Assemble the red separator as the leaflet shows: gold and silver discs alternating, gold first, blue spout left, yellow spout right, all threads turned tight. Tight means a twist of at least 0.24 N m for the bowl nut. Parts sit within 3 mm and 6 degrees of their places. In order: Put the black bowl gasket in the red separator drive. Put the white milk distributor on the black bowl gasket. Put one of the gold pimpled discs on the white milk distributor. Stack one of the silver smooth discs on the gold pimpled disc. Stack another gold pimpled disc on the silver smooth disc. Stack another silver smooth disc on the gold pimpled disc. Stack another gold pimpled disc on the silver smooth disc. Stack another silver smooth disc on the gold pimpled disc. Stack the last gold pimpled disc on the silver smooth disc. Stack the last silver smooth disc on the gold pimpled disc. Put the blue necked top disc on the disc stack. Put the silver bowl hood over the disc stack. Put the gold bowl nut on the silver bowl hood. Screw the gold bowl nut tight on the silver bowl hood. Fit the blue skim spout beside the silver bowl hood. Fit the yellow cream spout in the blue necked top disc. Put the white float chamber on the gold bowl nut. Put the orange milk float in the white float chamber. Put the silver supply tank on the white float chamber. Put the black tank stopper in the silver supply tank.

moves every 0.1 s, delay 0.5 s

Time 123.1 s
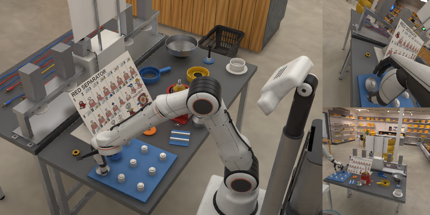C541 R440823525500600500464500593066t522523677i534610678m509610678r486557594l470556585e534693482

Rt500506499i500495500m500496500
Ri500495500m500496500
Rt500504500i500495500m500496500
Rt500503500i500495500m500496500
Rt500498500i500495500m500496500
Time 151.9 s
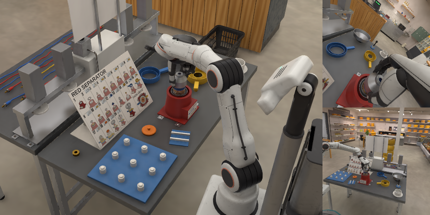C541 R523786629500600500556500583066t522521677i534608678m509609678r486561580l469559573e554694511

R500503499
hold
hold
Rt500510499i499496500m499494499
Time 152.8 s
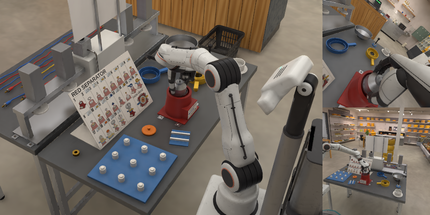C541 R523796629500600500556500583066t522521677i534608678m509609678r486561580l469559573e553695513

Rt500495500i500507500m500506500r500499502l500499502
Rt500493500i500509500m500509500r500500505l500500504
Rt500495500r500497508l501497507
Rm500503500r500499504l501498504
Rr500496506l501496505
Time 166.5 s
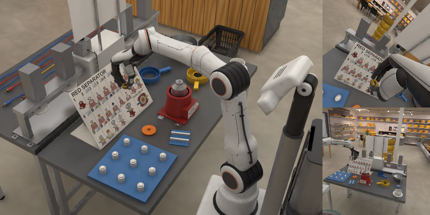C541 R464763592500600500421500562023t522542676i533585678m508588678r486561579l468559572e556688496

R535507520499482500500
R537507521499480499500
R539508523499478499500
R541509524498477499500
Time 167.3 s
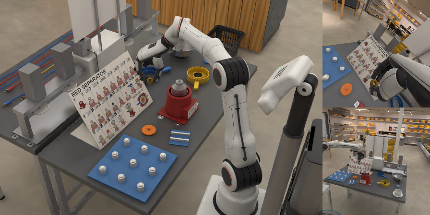C541 R491768609500600501401499514023t521542676i533585678m508588678r486561579l468559572e559693511

R535513520498481499500
R525511514498486498500
R514507507499492498500
R505503501
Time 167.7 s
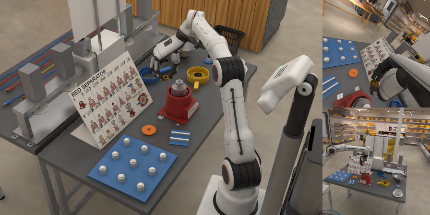C541 R509772620499600501403499478023t521542676i533585678m508588678r486561579l468559572e560704529

hold
hold
hold
R500499499500500499500
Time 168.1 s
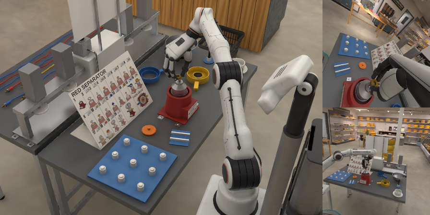C541 R522777629498600501412499453023t521542676i533585678m508588678r486561579l468559572e563720546

hold
R500498498t499509498
hold
hold
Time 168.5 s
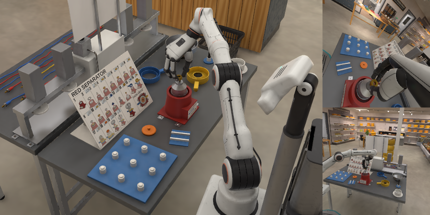C541 R523778629499600500412499453023t521542676i533585678m508588678r486561579l468559572e563722547

hold
hold
hold
R500499498
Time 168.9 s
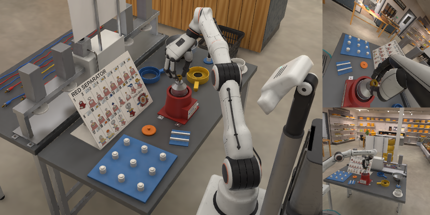C541 R523778629500600500412500453023t521542676i533585678m508588678r486561579l468559572e562722548

hold
hold
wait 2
R501501498
R502503498
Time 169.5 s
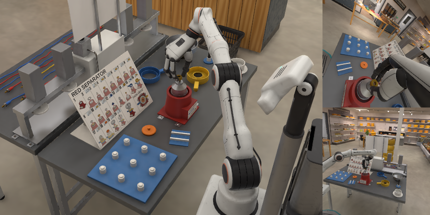C541 R523778629500600500412500453023t520542676i533585678m508588678r486561579l468559572e562722547

R502503499
R501503499t502509498
R501504499
R501504499
R501504499
R500504498
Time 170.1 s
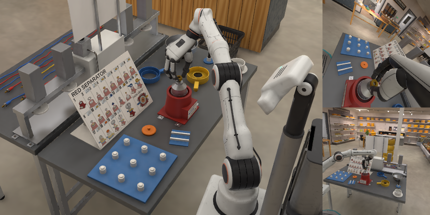C541 R523779628500600500412500453023t520542676i533585678m508588678r486561579l468559572e562721547

R500499499
hold
hold
hold
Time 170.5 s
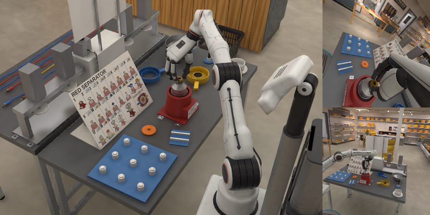C541 R523781629500600500412500453022t522541677i533584678m508587677r486561579l468559572e563721547

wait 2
R499500498
hold
R498501497
R499501497t499510497
R500501497
R501502498
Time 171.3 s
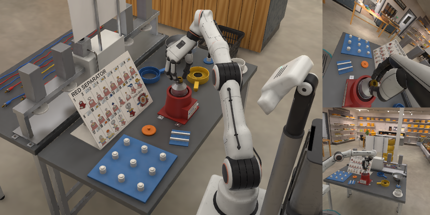C541 R523781629500600500412500453022t522541677i533584678m508587677r486561579l468559572e563722547

R501502499
R501502500
R500502501
R499503501
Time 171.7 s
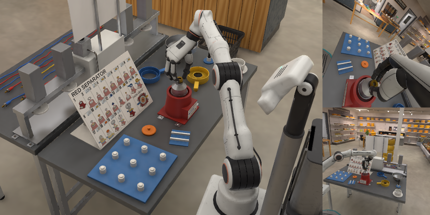C541 R523781628500600500412500453023t521541677i533583678m508586677r486561579l468559572e563721547

R498503500
R497503499
R497503498
R499503498
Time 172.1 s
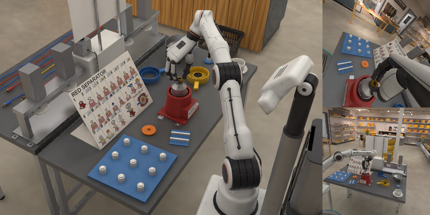C541 R523781629500600500412500453022t521541676i533583678m508587677r486561579l468559572e563721547

R500503498
hold
hold
R499503499500514500500t500514497i499495498m500495498
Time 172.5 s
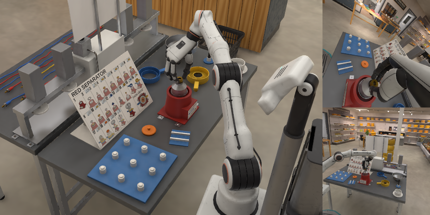C541 R523781629500600500412500453023t521541676i533584678m508587677r486561579l468559572e562722547

R498503499500527500500t500515497m500494498
R498501499501533501500t501515497
R498501499501537501500
R498500499502540500500
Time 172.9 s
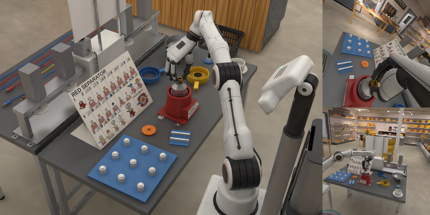C541 R523781629500600500412500453023t521541676i533584678m508587677r486561579l468559572e563721547

R498500499502542500500
R498500499503539500500
R499500499503536500500t503516496
R499500499502534500500
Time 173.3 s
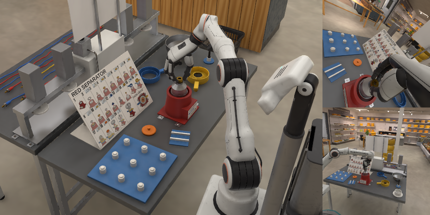C541 R523782629501600499400501491022t520541676i533583677m508586677r486561579l468559572e565711538

R498500499502529500500
R499500499502525499500
R499500499502523499500
R499500499501523499500
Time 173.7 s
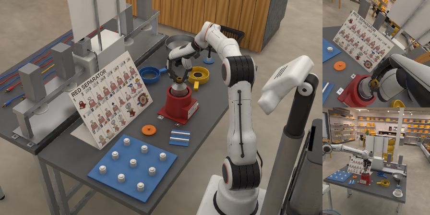C541 R523782629501600499413501549022t519541676i533583677m508586677r486561579l468559572e567697521

R499500499501523499500
R499500499501523499500t504515496
R499500499501522499500
R499500499501522499500
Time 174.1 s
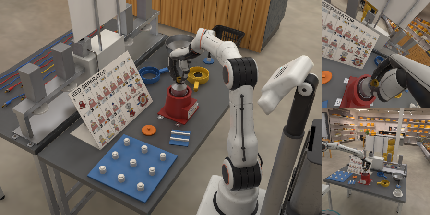C541 R523782629500600499441501581022t520541676i533583677m508587678r486561579l468559572e566692510

R499500499501523499500
R499500500501524499500
R499499500501527499500
R500499500501529499500
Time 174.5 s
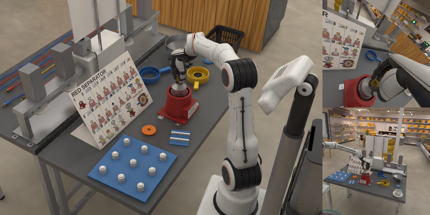C541 R523782629499600499472501596022t520542676i533584677m508587678r486561579l468559572e565690505

R500499500501531498500
R499499500500536498500
R499498500500542499500
R500498500501544499500
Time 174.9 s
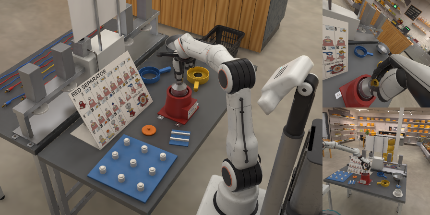C541 R523783629499600500507500600022t520542676i533584677m508587678r486561579l468559572e562690504

R500499499500544499500
R499499499500542499500t504514497i499493498m500492497
R499499499500539499500
R500499498499537500500
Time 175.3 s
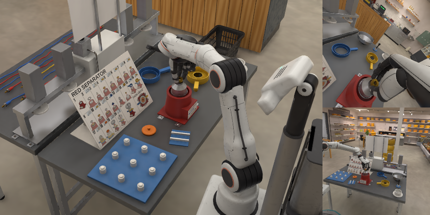C541 R523783629499600500555501583022t521542676i533585678m508588678r486561579l468559572e556693509

R500500498499532500500
R499500499499518500500
hold
hold
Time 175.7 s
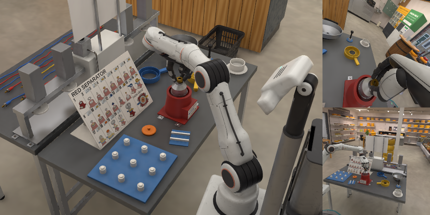C541 R523783629500600501594500533022t521543676i534585678m509588678r486561579l468559572e545703522

R500499499500500500500
hold
hold
hold
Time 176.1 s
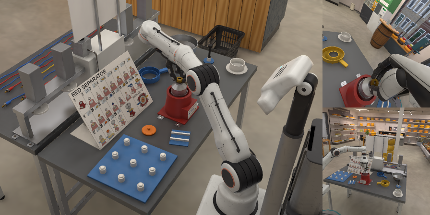C541 R524783629500600500600500497022t522543676i534586678m509588678r486561579l468559572e539716534

hold
R500499499
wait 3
Rt501507498i499495498m500495497
Rt500501500i500499500m500499500
Rt500499500i500501500m500501500
Rt500499500i500502500m500501500
Rt500498500i500502500m500502500
Rt500497500i500502500m500502500
Rt500496500i500504500m500504500
Rt500499500i500503500m500504500
Ri500504500r500499502l500499502
Rm500501500l502496504
R501498499500494500500r500497509l501499506
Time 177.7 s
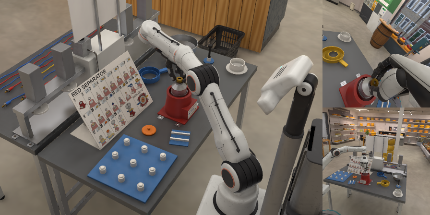C541 R524783629500600500600500497027t522541676i534588678m509590678r486561579l468559572e539716535

R501498499499480499500r500498505l501499504
R500498498499468499500r500496506l501499508
R499498497500462499500r500498505l501499506
R498497498500459499500m500499499l501499505
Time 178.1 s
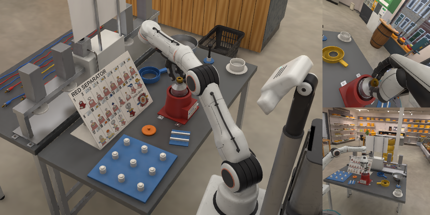C541 R523783629500600500600500497033t521539676i534592678m509595679r486561580l468559572e539716535

R499497498500458499500r500500503l500500502
R500497498501456499500r500501502
R500498498501456500500r500501502l500500501
R500498498501459500500
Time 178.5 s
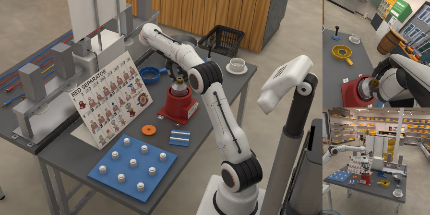C541 R524783630502600498597499524034t521539676i534593678m509595678r486558587l469556579e542709528

R501498498501465501500
R501498497500468502500
R501499498500471502500
R501499499501475502500
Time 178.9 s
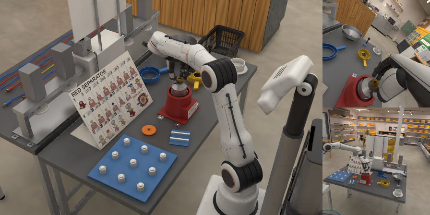C541 R523783629504600499564498577033t521539676i534593678m509594678r486556592l470555584e551696513

R501498499501478502500r500500501
R501499498500480501500
R501499499500480501500
R500499499500480502500
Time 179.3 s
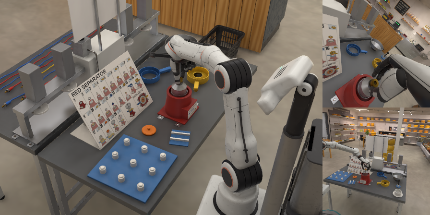C541 R523783629504600502513498599033t521539676i534593678m509594678r486557593l470555585e560690504

R500498499499480502500
R501498499499480501500
R501499499500479501500
R500499499500479502500
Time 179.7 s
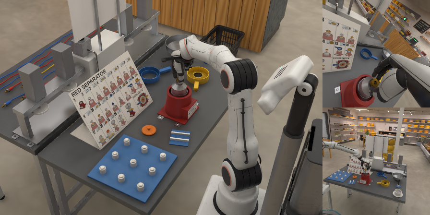C541 R523783629503600504478497597033t521539676i534593678m509594678r486557594l470555585e564689502

R500499499499479502500
R500499499499477502500
R501499499499472501500
R501499499499469501500
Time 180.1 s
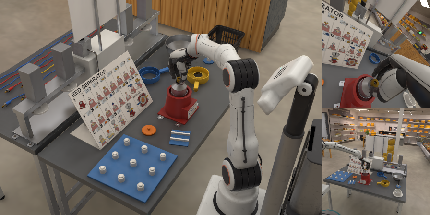C541 R523783629502600504450498586033t521539676i534593678m509594678r486557594l470555585e566690505

R501499499499467501500
R501500499498464501500
R501500499498460501500
R501500500498461501500
